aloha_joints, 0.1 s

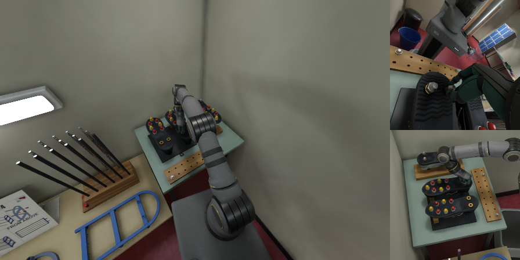R joints -5 54 -7 51 19 110 -158, 497 47 937, 0 0 -100, -93 36 0, 4, tips 12 27 104, 18 51 106, 5 36 60. Torso joints 520. Base. Camera 15 134 1490, 63 -21 -75, -32 -95 0
[-0.091, 0.940, -0.117, 0.882, 0.329, 1.923, -2.761, 0.05, 0.012, 0.027, 0.104, 0.018, 0.051, 0.106, 0.005, 0.036, 0.060, 0.520, 0.000, 0.000, 0.000]

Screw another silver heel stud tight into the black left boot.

[-0.058, 0.886, -0.126, 0.976, 0.429, 1.839, -2.599, 0.00, 0.017, 0.061, 0.086, 0.020, 0.017, 0.085, 0.005, 0.036, 0.057, 0.520, 0.000, 0.000, 0.000]
